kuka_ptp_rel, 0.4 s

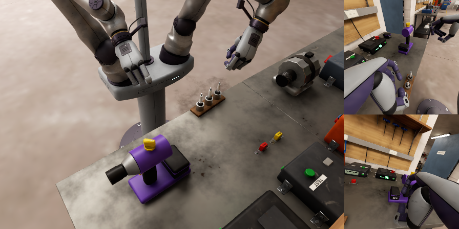R joints -14 -13 125 109 -28 -96, 408 -218 1081, 40 20 -89, 87 -39 31, 8, tips 17 30 113, 25 71 114, 5 36 99, -11 30 88. L joints -19 24 81 15 68 -18, 449 82 1067, -46 -22 -86, -70 68 20, 3, tips 17 -33 112, 25 -69 114, 5 -36 98, -11 -30 88. Camera 954 -498 1630, -54 37 -75, 56 83 1

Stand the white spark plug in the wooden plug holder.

END
